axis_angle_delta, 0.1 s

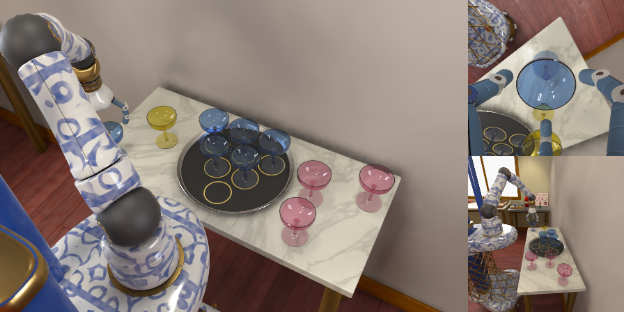R 357 374 131, 0 0 -100, 91 42 0, 94, tips 0 -55 146, 48 27 146, -47 27 146. Base. Camera -230 -405 1011, 56 34 -75, 49 -87 -3

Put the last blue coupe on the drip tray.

position: 0.0 0.0 -1.4; rotation: 0.79 -0.44 0.43 0.1; gripper: 9.8; thumb: 0.0 -0.1 0.0; index: 0.2 0.1 0.0; middle: -0.2 0.1 0.0
base: 0.0 0.0 0.0
